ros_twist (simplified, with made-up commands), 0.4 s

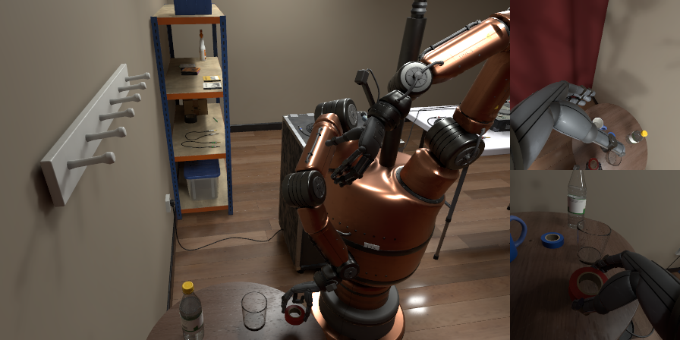R 396 -81 795, 60 9 -80, 15 -99 0, 54, tips 13 7 105, 19 74 107, 5 74 105, -9 34 51. L 451 3 1376, 29 -74 -61, -77 -56 31, 81, tips 13 10 103, 18 -89 104, 3 -89 105, -11 -90 102. Camera 1058 247 1700, -71 -52 -48, -59 81 0

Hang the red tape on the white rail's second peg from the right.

right_twist: {linear: {x: -0.042, y: -0.032, z: 0.121}, angular: {x: 0.00, y: 0.00, z: 0.00}}
right_gripper: {position: 0.040}
right_thumb: {thumb_x: -0.002, thumb_y: 0.002, thumb_z: 0.000}
right_index: {index_x: 0.000, index_y: 0.000, index_z: 0.000}
right_middle: {middle_x: 0.000, middle_y: 0.002, middle_z: 0.000}
right_ring: {ring_x: 0.000, ring_y: 0.004, ring_z: -0.007}
left_twist: {linear: {x: 0.000, y: 0.000, z: 0.000}, angular: {x: 0.00, y: 0.00, z: 0.00}}
left_gripper: {position: 0.081}
left_thumb: {thumb_x: 0.000, thumb_y: 0.000, thumb_z: 0.000}
left_index: {index_x: 0.000, index_y: 0.000, index_z: 0.000}
left_middle: {middle_x: 0.000, middle_y: 0.000, middle_z: 0.000}
left_ring: {ring_x: 0.000, ring_y: 0.000, ring_z: 0.000}
